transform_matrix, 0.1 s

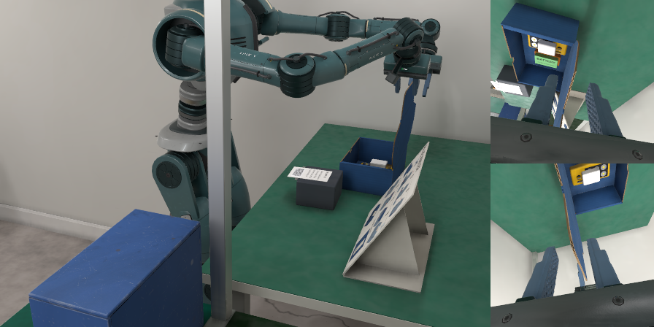R 579 49 320, 1 58 -82, -100 5 3, 35. L 587 335 238, -4 -52 -85, 100 -4 -3, 35. Base. Camera 730 -1565 753, -33 86 -39, 93 36 0
right matrix: -0.054 -0.999 0.006 0.579 -0.816 0.048 0.575 0.049 -0.575 0.026 -0.818 0.320; gripper: 0.035
left matrix: 0.017 0.999 -0.044 0.587 0.851 -0.038 -0.524 0.335 -0.525 -0.029 -0.851 0.238; gripper: 0.035
base: 0.000 0.000 0.000

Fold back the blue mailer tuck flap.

right matrix: -0.054 -0.998 0.008 0.579 -0.816 0.049 0.575 0.068 -0.575 0.025 -0.818 0.293
left matrix: 0.017 0.999 -0.044 0.587 0.851 -0.038 -0.524 0.334 -0.525 -0.029 -0.851 0.238
